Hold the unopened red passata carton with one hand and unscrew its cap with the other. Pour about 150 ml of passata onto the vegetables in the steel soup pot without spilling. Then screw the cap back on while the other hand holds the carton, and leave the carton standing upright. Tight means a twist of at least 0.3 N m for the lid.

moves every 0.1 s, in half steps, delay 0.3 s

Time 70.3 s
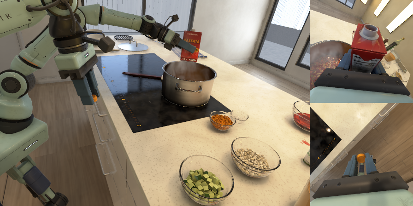C531 R468569361520598503486506401026e399539319 L550562465590535473488462408051e428537454

hold
hold
hold
hold
hold
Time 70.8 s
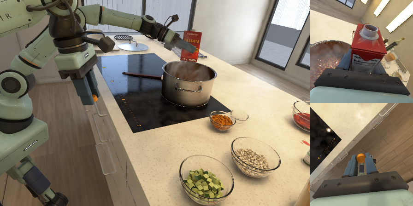C531 R468569361520598503486506401026e399539319 L550562465590535473488462408051e428537454

hold
hold
L495498492503502499500
L489498483503504499500
L479498466503508497500
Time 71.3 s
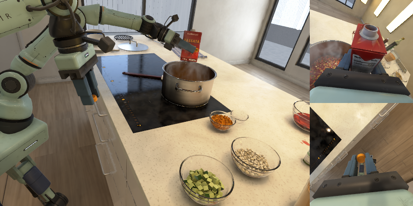C531 R468569361520598503486506401026e399539319 L550562465590535473488462408051e428537454

L467498451504512495500
L454500431507518492500
L443502414510522491500
L432504397511526489500
L425504383513530488500
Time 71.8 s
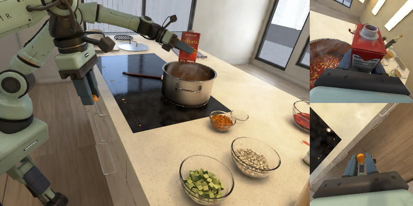C531 R468569361520598503486506401026e399539319 L547562460589534470483464408051e425535453

L421506377513532488500
L421508377514532486500
L420516379514532486500
L421524382514534486500
L422536384514534486500
